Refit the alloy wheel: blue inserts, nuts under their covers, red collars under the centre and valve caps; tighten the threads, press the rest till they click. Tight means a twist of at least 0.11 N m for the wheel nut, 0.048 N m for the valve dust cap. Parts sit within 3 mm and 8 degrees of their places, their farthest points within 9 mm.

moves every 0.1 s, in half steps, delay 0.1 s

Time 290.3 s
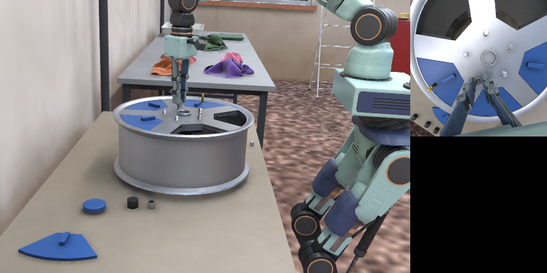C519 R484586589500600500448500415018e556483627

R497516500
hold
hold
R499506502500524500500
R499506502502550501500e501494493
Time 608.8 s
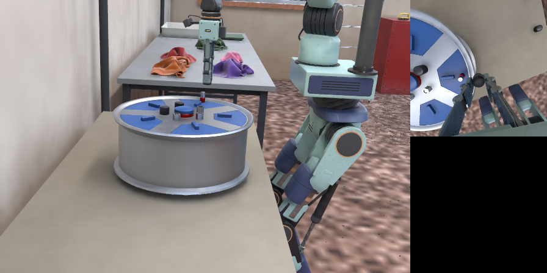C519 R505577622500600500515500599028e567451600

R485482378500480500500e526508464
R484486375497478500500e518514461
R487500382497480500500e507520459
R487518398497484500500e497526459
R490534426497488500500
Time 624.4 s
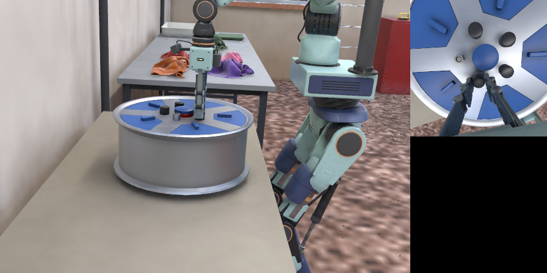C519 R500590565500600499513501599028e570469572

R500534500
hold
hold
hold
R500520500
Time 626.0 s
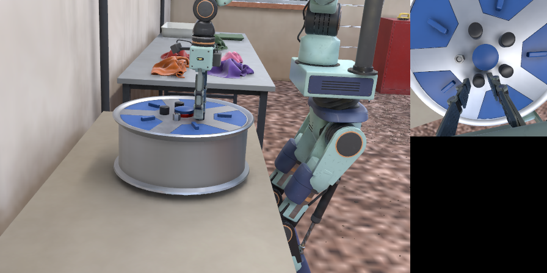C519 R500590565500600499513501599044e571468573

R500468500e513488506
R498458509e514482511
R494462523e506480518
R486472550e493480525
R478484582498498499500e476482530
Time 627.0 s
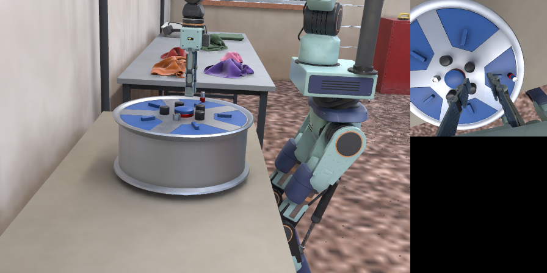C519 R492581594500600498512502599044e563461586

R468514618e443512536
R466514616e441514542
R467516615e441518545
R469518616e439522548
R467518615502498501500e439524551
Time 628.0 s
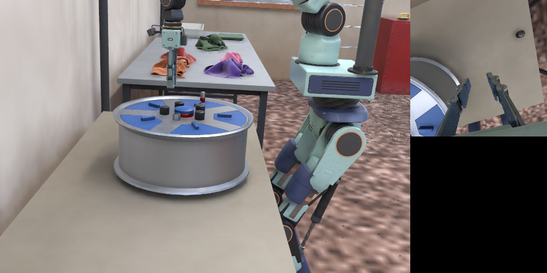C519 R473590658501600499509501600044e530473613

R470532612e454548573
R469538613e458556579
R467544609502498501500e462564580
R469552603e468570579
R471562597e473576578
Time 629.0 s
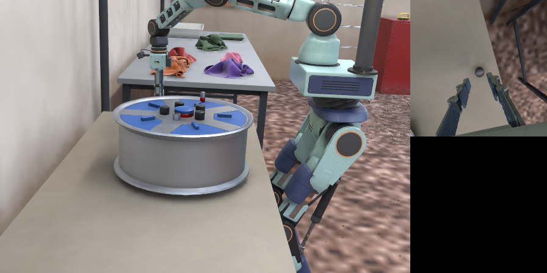C519 R458621709501600499508501600044e512511654

R498520499
hold
hold
hold
R501512498
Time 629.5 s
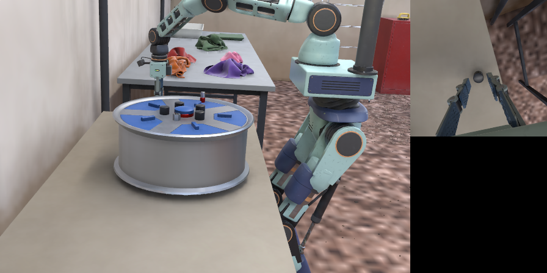C519 R458627710500600499507501600044e511514655

R502526497501500498500
R501534498
R500532500
R500524500
R500514500
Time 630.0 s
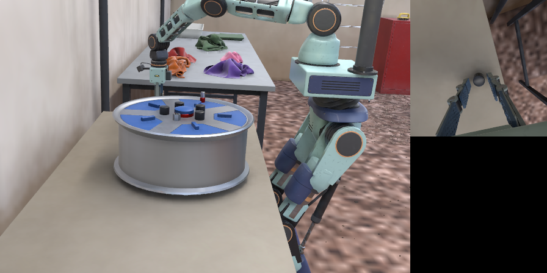C519 R458634709501600500507500600044e511519655

hold
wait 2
R498500499500500500460
R500500500500500500460
R500500500500500500460
hold
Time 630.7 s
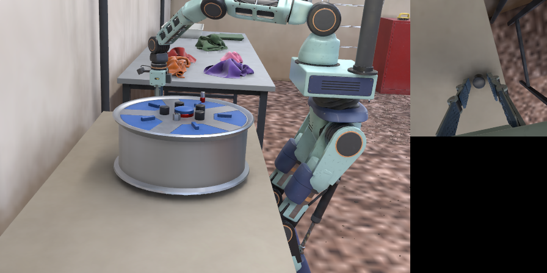C519 R458635709500600500507500600044e511520656

hold
hold
R500500500500500500460
R500500500500500500468
hold
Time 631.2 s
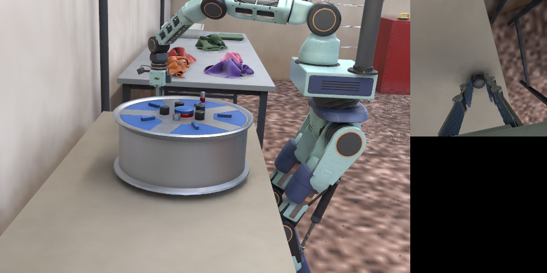C519 R458635709500600500507500600029e511520656

hold
R500488500e501492493
R500464500e500478487
R501432496500498500500e501454483
R503406487500494500500e506430474
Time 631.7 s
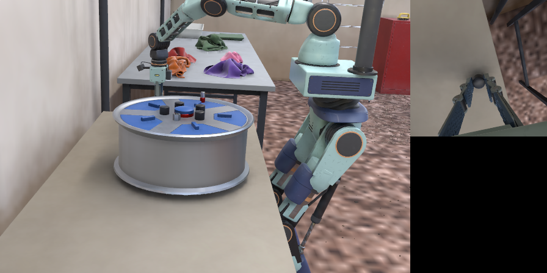C519 R458632709500600500507500600028e511518654

R505394468498488499500e512416459
R508396445500484497500
R513410426500484497500
R514422409500484497500
R517434398500484497500
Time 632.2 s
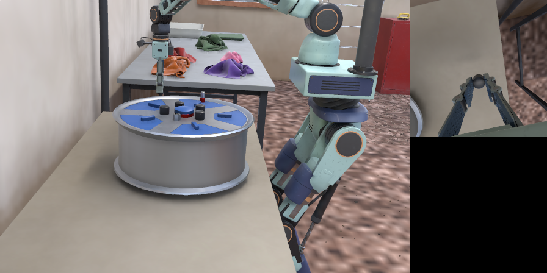C519 R460604696499600500495500600028e514495642

R518444391498482499500e534436422
R519452387498482499500
R519460387500484497500
R519466387500484497500
R518470384498482499500
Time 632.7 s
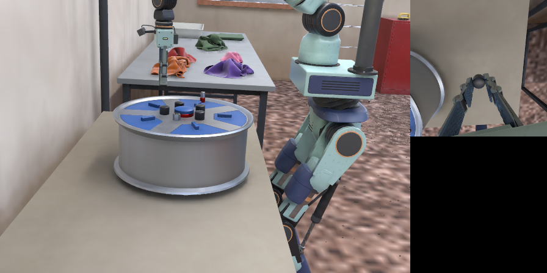C519 R466590666500600500479500598028e525477621

R518474384498484499500e546466439
R518476384498484499500e546474439
R516478380498482499500
R519482383498482499500
R519482380500484500500
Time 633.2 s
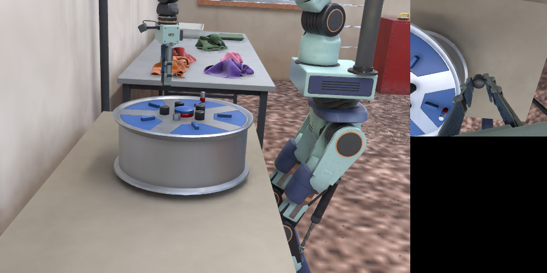C519 R470584637500600500465500594028e538468605

R519484380500484500500e544486451
R519486383500484497500e539492454
R518486381498484499500e538494462
R517486383500482500500e537498463
R518488381500482500500e534502463
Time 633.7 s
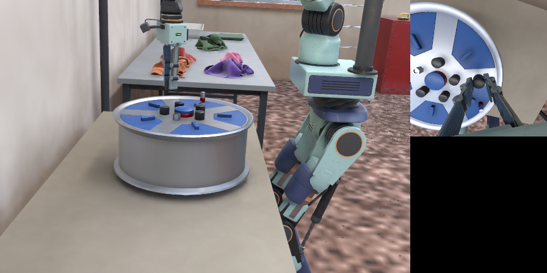C519 R476579604500600500451500587028e550464593

R519492380498484499500e529506464
R518494381497484500500e526510464
R519500387497484500500
R518508391500488500500
R512518418500492500500
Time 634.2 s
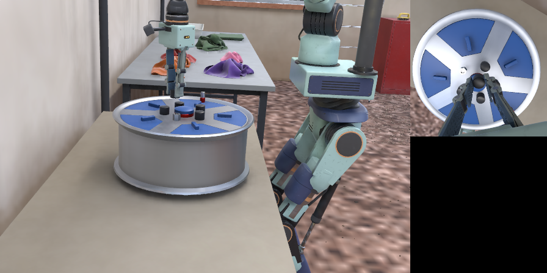C519 R482577569500600500437500578028e558466583

R506526454
R502524484
hold
R500502500
R500500500
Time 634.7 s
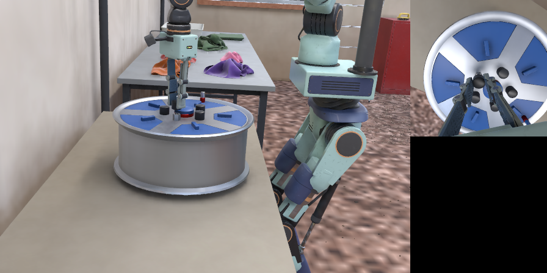C519 R484582560500600500435500576028e558470578

hold
R500504500
R502510501497500500500
R502514501
R500512503
R500508500
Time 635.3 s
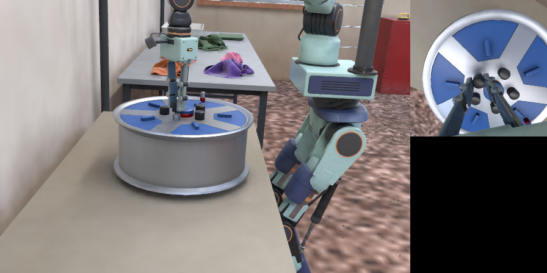C519 R484584560500600499435501576028e558470578

hold
hold
hold
R499504502
R499510502
R500516500
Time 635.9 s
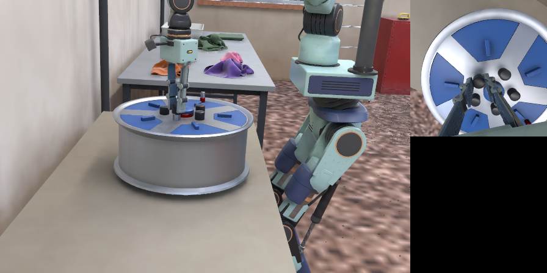C519 R484585560500600499435501576028e557471578

R500518500
R500520500e496512489
R500520500
R501520498
R500520500
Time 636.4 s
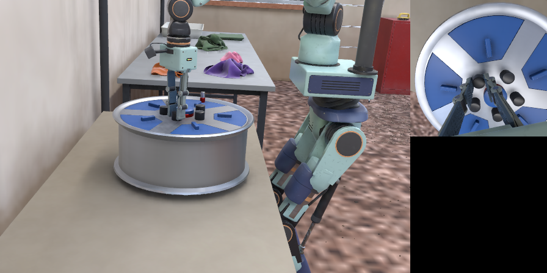C519 R484590560500600499435501576028e556473576

R500528500
R500534500
R500536500
hold
hold
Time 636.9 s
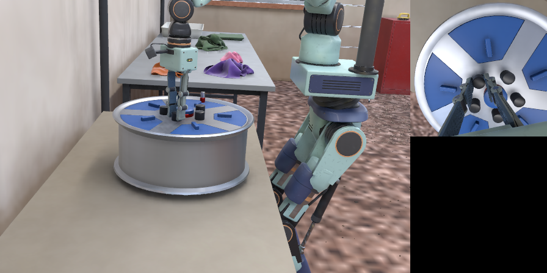C519 R484591560500600498435501576028e555474576

hold
R500522500
R500512500
R500504500
R500496500
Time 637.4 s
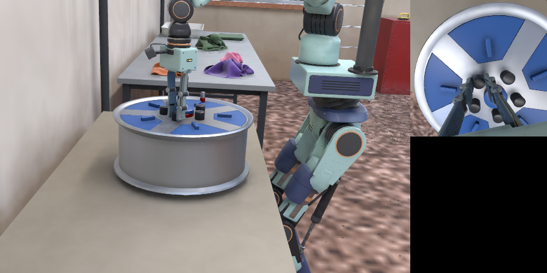C519 R484591560500600498435501576028e556474577

R500494500
hold
hold
R500494500501500498522
hold
hold
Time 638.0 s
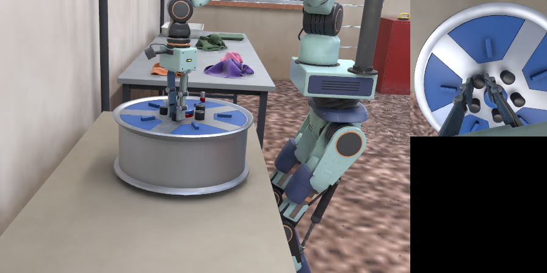C519 R484590560500600499435501576030e556473577

hold
hold
hold
R500490500
R500468500
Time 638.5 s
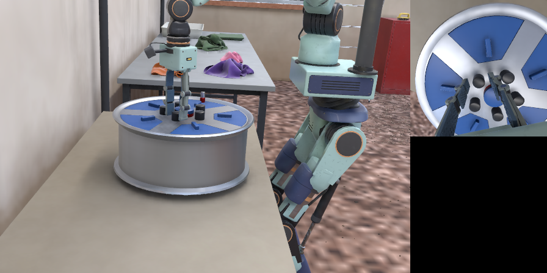C519 R484590560501600499435501576050e556473577

R509450505
R523438516
R545436531e551446526
R566438542
R578442550
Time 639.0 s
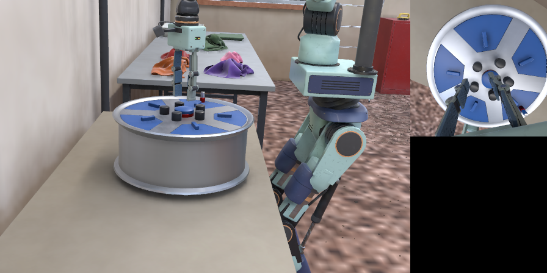C519 R491575565500600499435501576050e563464581

R578444552503500500500
R568452544
R551464533
R529478521
R511492509
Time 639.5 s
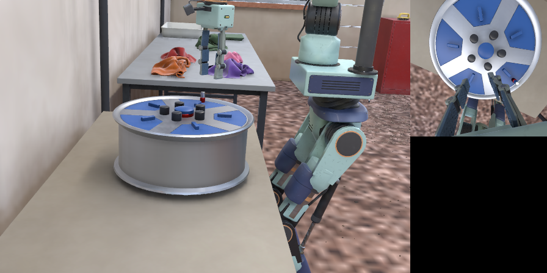C519 R508562576499600499435500576050e580448597

R502500501
hold
hold
hold
hold
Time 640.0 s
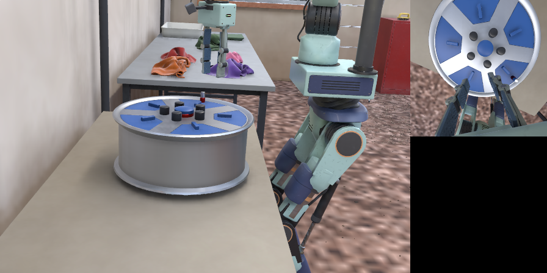C519 R509562577500600500435500576050e581447598

hold
hold
hold
hold
hold
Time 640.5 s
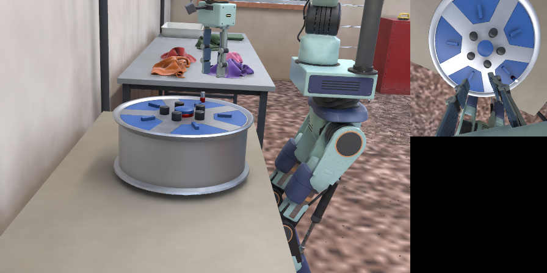C519 R509562577500600500435500576050e581447598

done
